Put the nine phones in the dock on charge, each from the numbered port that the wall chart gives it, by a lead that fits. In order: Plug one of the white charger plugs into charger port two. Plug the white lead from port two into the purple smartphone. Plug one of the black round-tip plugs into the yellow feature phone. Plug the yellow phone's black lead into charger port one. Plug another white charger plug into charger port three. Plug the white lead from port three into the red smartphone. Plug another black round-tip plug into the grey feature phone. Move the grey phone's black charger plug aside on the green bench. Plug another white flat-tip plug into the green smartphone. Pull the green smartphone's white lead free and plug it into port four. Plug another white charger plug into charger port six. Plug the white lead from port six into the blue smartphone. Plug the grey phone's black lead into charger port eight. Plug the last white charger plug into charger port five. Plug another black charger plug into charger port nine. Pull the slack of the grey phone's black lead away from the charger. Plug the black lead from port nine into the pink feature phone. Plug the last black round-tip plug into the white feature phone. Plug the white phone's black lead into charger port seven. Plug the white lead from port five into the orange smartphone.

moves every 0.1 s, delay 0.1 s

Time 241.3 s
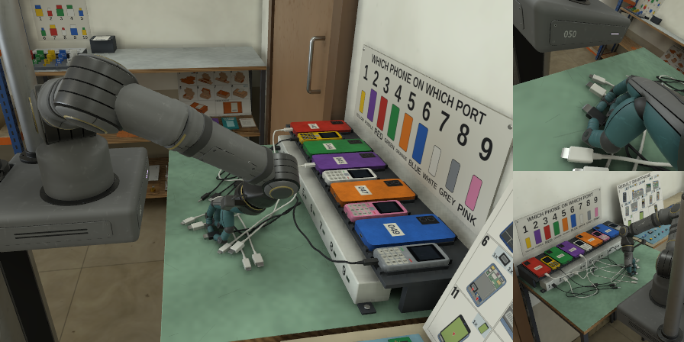C527 R480630416468593481449500586006t515525590i515551592m505537557e449546381

R494498491500493500500t500505498i501494497m500500498
R490496485500489500500
R487494481500487500500t501506498i501493497m500500498
R487493479500485500500m500500498
R487493477500484500500
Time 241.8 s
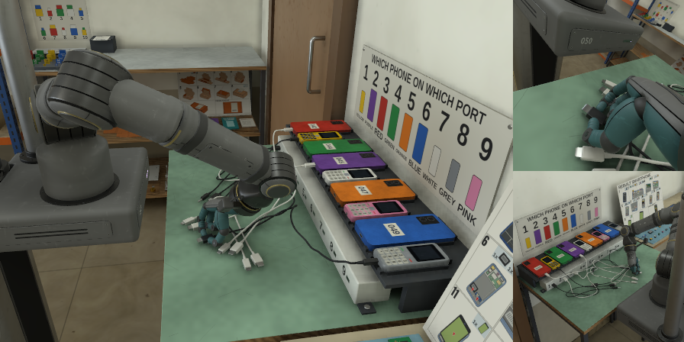C527 R477628410471593477437500578006t515525590i515550592m505537555e447544380

R490494475500483500500m500501498
R492496473499482501500
R496497470499481501500
R498498469499480501500
R500498468500479500500
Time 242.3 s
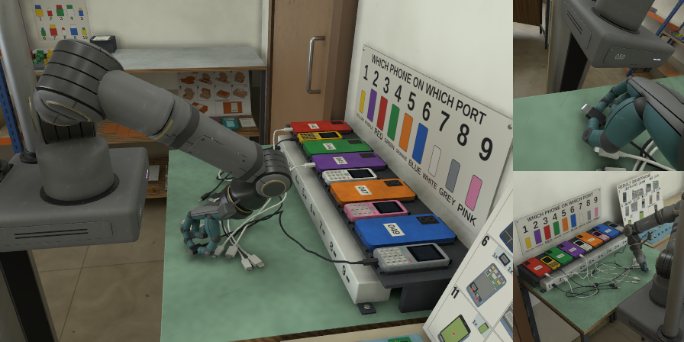C527 R474627399478593470420500559006t515525590i515550592m505538553e445541380

R501499468500479500500e497500498
R502499469500480500500
R502500473500482500500
R501499479499487500500
R501499488499492500500
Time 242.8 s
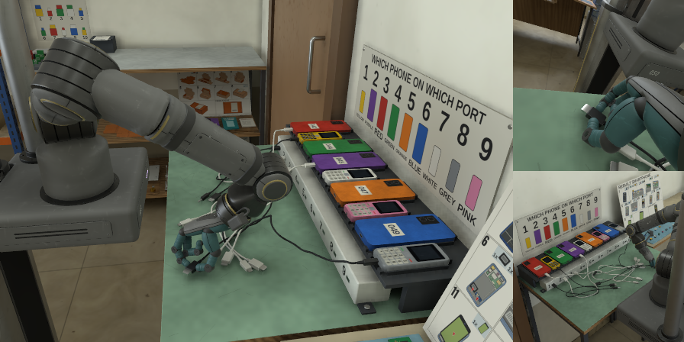C527 R475626387486593466407500536006t515525590i515550592m505538553e444541380

hold
hold
hold
R500500500
hold
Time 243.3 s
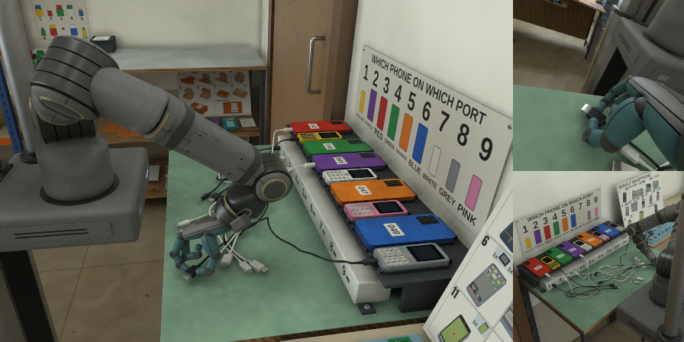C527 R475626385488593465406500533006t515525590i515550592m505538553e444541380

hold
hold
hold
R503500493500495500500
R505499486500489500500
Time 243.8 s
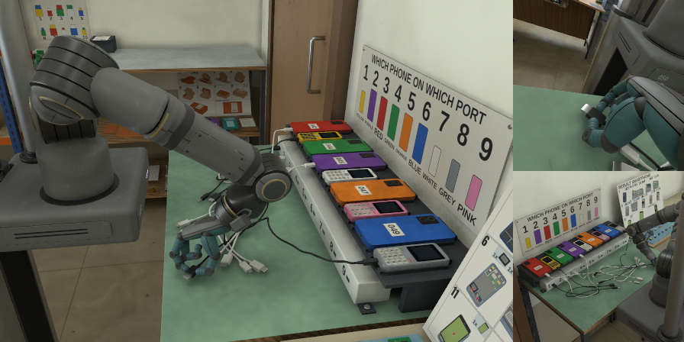C527 R475626385488593464405500532006t515525590i515550592m505538553e444541380

R508499479500484500500
R509498476500481500500
R509498474500479500500
R509498474500478500500
R510498474500478500500e495498499
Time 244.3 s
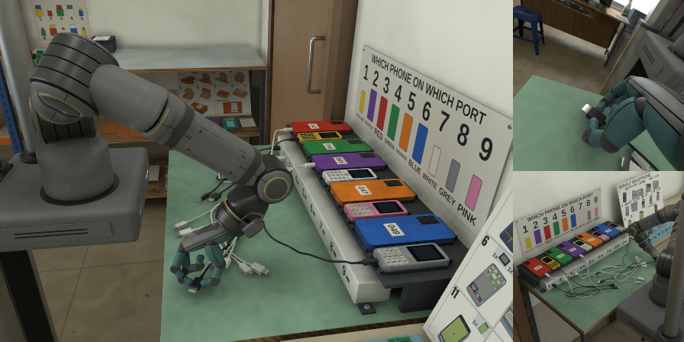C527 R478626376497593463400500507006t515525590i515550592m505538553e443539380

R511498474500478500500
R512498477500477500500
R514498481499476500500
R516498488499476500500
R518498493500476499500
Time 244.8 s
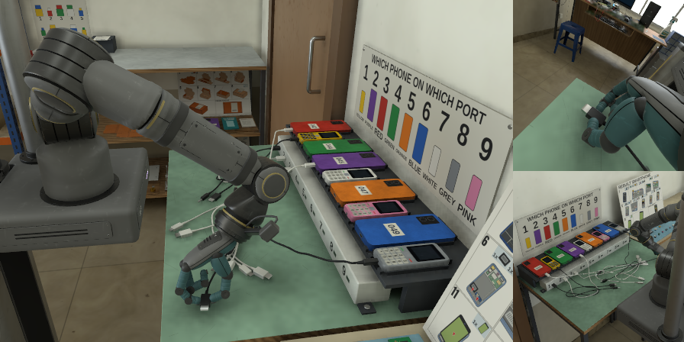C527 R484625367509593464403500475006t515525590i515550592m505538553e442538381

R519498497500476499500
R519498498500476500500t502506498i501494497
R520498499500475500500e498496501
R520498498500475500500
R520498498500475499500
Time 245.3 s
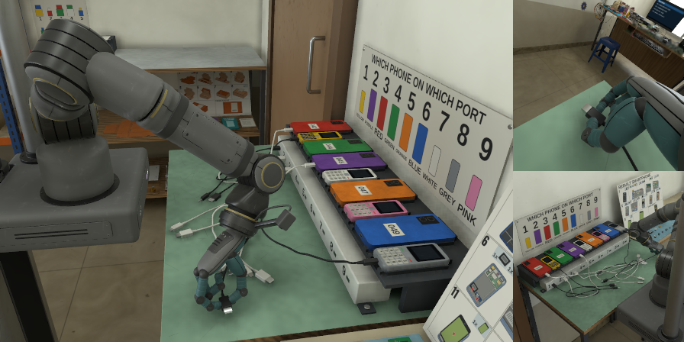C527 R492625366521593469418500443006t516525590i515550592m505538553e442536382

R519498498500476500500
R519498499500476500500
R519498499500476500500
R518499498500478499500
R516499498500481499500
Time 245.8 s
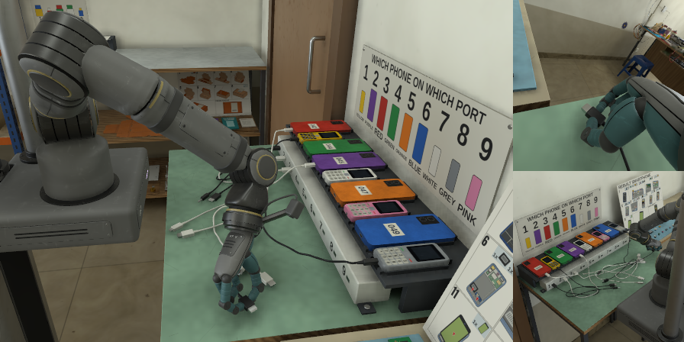C527 R500624366530593478441500419006t517525590i515550592m505538553e440534382

R510499499500487500500
hold
R502499500500497500500
hold
hold
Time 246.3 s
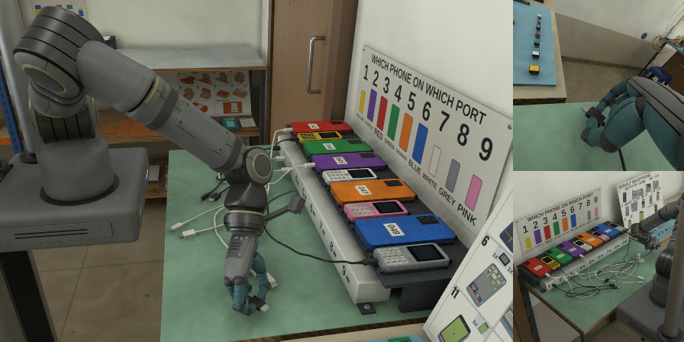C527 R503624365532593482451500413006t517525590i515550592m505538553e439533383

hold
R503499506500495500500e498500499
R506497512500489500500e496498500
R509496518500483500500
R510495522500480500500
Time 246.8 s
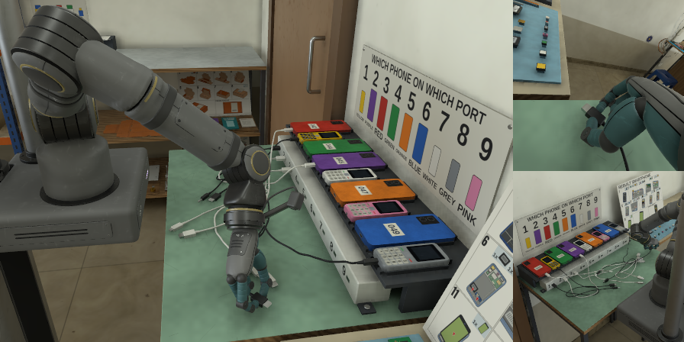C527 R504623368534593485459500409006t517525590i515550592m505538553e438532383

R511495524500478500500
R512495525500477500500
R511495526500477500500
R510496528500477500500
R508498530500477500500e495494502
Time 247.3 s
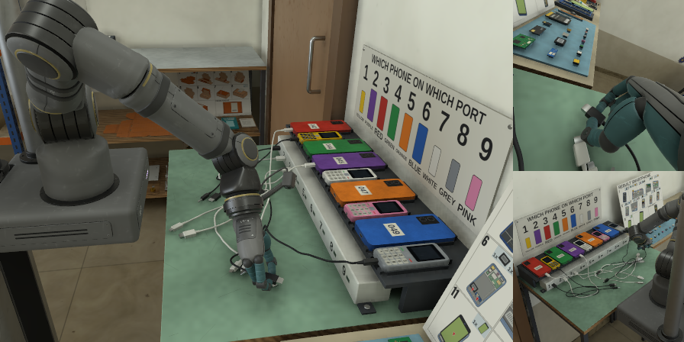C527 R509621379537593496490500400006t517525590i515550592m505538553e436528385

R507499532500477500500e496496501
R506500530500480500500
R505500525501483499500
R503500517
hold
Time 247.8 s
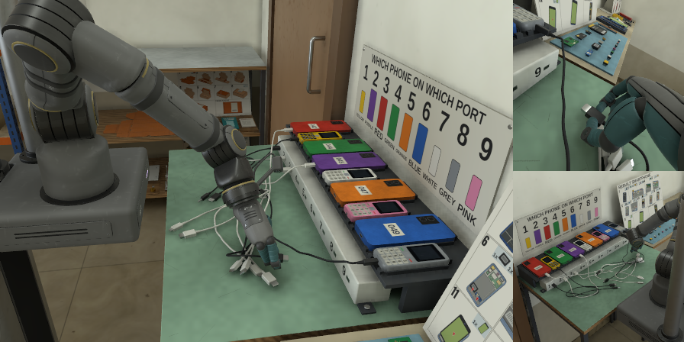C527 R511621391537593506517500401006t517525590i515550592m505538553e435527386

R501500503500498500500
hold
hold
R500500500
hold
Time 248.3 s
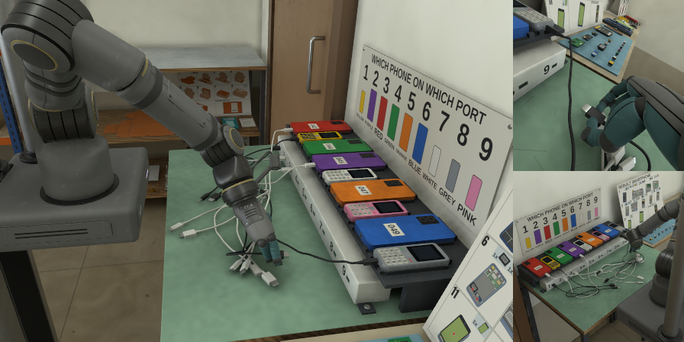C527 R511621391537593507518500402006t517525590i515550592m505538553e435526386

hold
hold
hold
hold
hold
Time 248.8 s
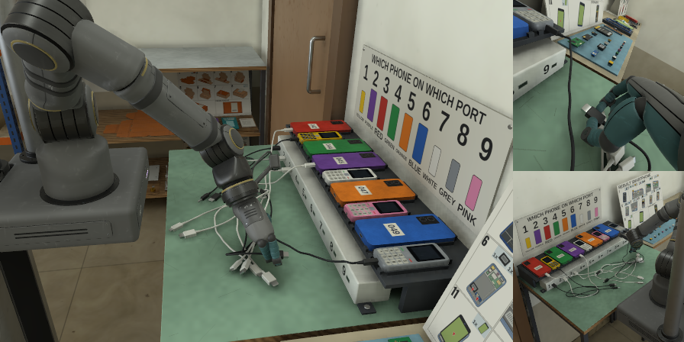C527 R511621391537593507518500402006t517525590i515550592m505538553e435526386

hold
hold
R498500497500506500500
R495500493500513500500
R492500490500519500500t500505499i501495498
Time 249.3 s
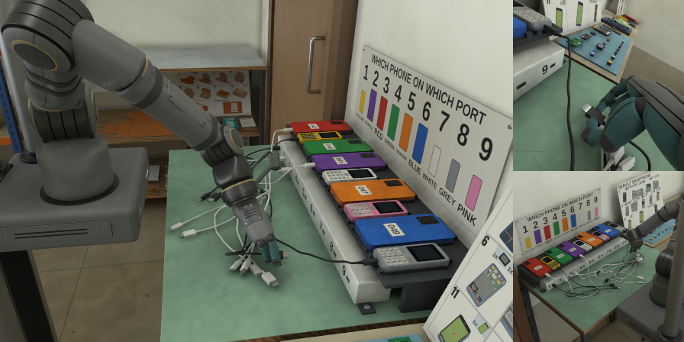C527 R510621391537593505513500401006t517525590i515550592m505538553e436527386

R490499488500523500500t500504499i501496498
R489499488500524501500e508505500
R489499488500525501500m500500501e508507499
R489500487500525501500e508507498
R489500487500525500500e509507499
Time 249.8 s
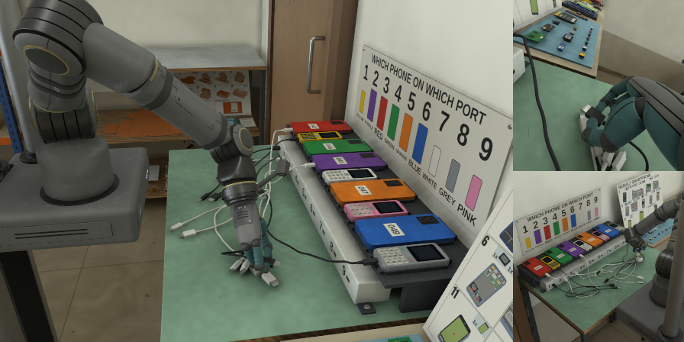C527 R506621385537593493480500402006t516525591i515550592m505538553e439528386

R489499487500525500500t500503499e509507499
R489499487500525500500e508507499
R489500488500525501500e508508498
R489500488499525501500
R489500488499525501500
